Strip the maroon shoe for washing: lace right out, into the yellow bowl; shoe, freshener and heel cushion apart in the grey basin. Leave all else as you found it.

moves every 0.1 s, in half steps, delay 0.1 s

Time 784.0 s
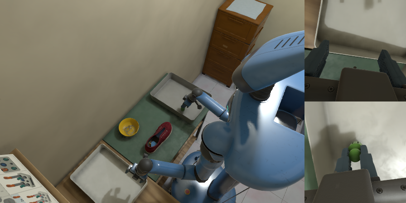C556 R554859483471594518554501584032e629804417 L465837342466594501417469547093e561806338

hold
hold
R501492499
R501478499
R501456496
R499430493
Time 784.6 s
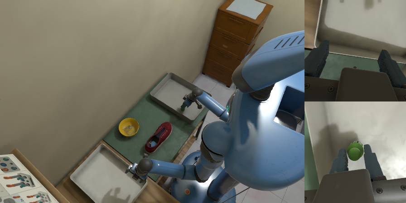C556 R554855482471594518554501584032e629804417 L465837342466594501417469547093e561806338

R488424476
R470438451500502500500
R452460433
R442482423500502500500
R438496418500504500500
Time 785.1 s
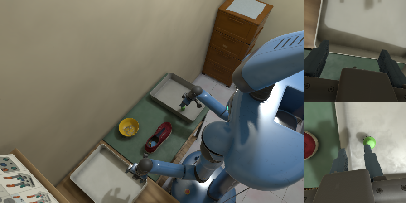C556 R546839470471594519555500584032e630805422 L465837342466594501417469547093e561806338

R437500417
R437500417499502501500
R437502417499504501500
R437502417
R437500417500502500500
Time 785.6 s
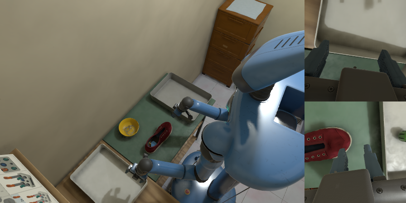C556 R529839447472594520558500582032e621806428 L465837342466594501417469547093e561806338

R437498417499502499500
R435498418497502500500
R438500418499502501500
R438500418500502500500
R437502417500502500500
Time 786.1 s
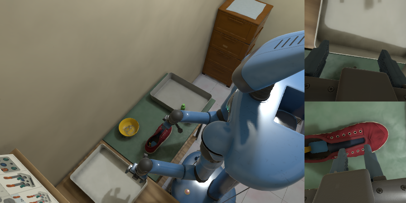C556 R511839424473594521560500580032e601804425 L465837342466594501417469547093e561806338

R438504418499502501500
R439504420499502501500
R443504424
R455504438
R468504458 L500500500
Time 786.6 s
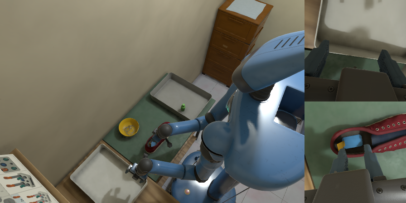C556 R495840402473594522561499579032e583798416 L465837342466594501417469547093e561806338

R483502477497502500500
hold
hold
hold
hold
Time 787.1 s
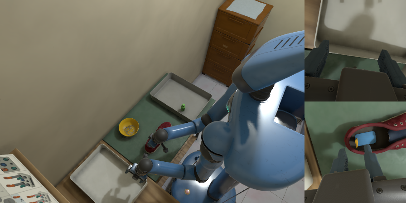C556 R491841398473594521562500578032e581797414 L465837342466594501417469547093e561806338

R497510503
R494522506
R491534508
R490542510
R490536510
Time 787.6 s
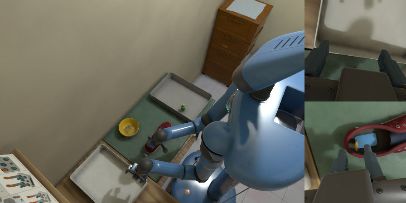C556 R490847399473594521562500578032e580797415 L465837342466594501417469547093e561806338

R493524507
R497512503
hold
hold
R501500499501500501468
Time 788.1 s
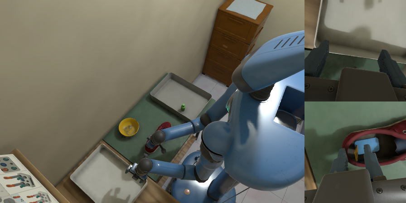C556 R488852400473594521562500578032e580796415 L465837342466594501417469547093e561806338

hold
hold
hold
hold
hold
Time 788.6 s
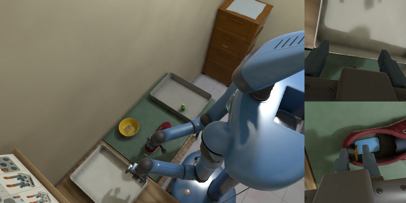C556 R489852400473594521562500578013e580797415 L465837342466594501417469547093e561806338

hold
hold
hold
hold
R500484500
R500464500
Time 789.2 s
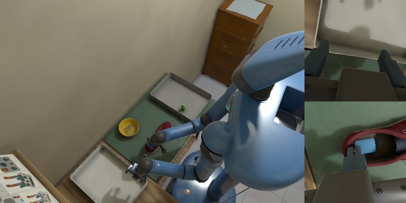C556 R489850400473594521562500578001e580797415 L465837342466594501417469547093e561806338

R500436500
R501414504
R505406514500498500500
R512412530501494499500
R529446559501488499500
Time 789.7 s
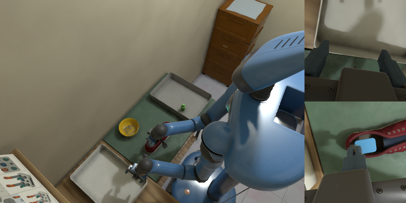C556 R490828403472594521560500580002e579796416 L465837342466594501417469547093e561806338

R541482586500484500500
R545502596500482500500
R545506598500482500500
R545506596501482499500
R543506594501482499500
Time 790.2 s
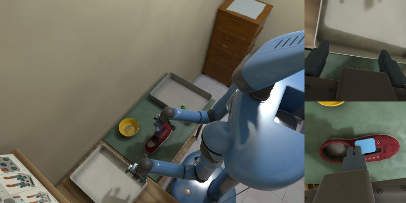C556 R502827429469594515546501589001e594803426 L465837342466594501417469547093e561806338

R543508594500482500500
R545508596500482500500
R545506596501482499500
R545506596501482499500
R545508596501482501500
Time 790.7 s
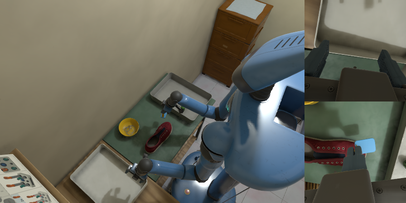C556 R514829456467594509529501596001e605805432 L465837342466594501417469547093e561806338

R543506594501480501500
R543506594501480499500
R543510594501482499500
R542516593501484499500
R541528588501484499500
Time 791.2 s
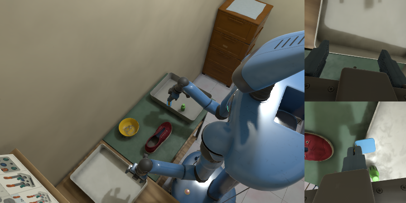C556 R526832482466594503511501599001e607805436 L465837342466594501417469547093e561806338

R533552569501486501500
R522572549501490501500
R511580523501496499500
R503578506
R500558497
